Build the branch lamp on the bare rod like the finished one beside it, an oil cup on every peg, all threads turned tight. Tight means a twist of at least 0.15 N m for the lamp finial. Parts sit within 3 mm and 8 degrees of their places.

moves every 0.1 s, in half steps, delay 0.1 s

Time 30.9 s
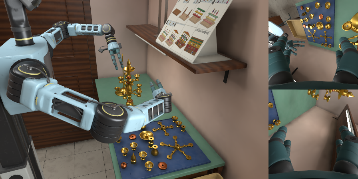C527 R531621468504529595464411529112t519434631i519566631m481566631r481434631e480585359 L475596515527579446503556583112t519566631i519434631m481434631r481566631e384553556

R502524506515500501500 L491486486507536489500
R501518504513500500500 L492488488506528492500
R499512503508502499500 L493492492504520494500
R498506501 L494494494503512497500
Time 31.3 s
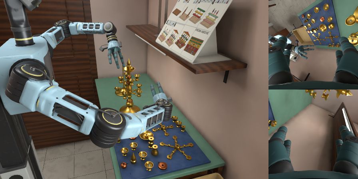C527 R532625469504521598464409521112t519434631i519566631m481566631r481434631e478592362 L474594513520580444526551582112t519566631i519434631m481434631r481566631e387551556

hold
hold
hold
hold
hold
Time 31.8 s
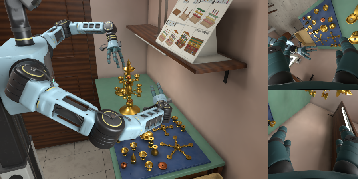C527 R532626470505519598464409519112t519434631i519566631m481566631r481434631e478594363 L473593513518581444531550581112t519566631i519434631m481434631r481566631e387551556

R495498498
R495496498 L497498497
hold
hold
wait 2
